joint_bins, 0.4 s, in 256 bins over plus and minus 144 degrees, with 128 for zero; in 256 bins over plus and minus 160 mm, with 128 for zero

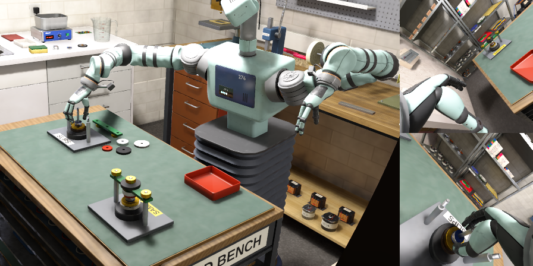R joints 57 77 -42 103 83 -82 73, 564 -346 94, 1 0 -100, 99 -13 1, 37, tips 13 15 104, 20 64 105, 5 64 105. L joints 71 126 -49 111 134 -74 33, 397 459 282, 0 0 -100, -100 0 0, 81, tips 13 10 103, 18 -89 104, 3 -90 105. Torso joints 240. Camera 1547 996 767, -72 -57 -40, -64 76 7

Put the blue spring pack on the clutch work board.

127 128 128 128 127 129 128 85 128 129 128 128 126 128 128 126 128 128 128 128 128 128 128 128 255 128 128 128 128 128 128 128 128 128 128
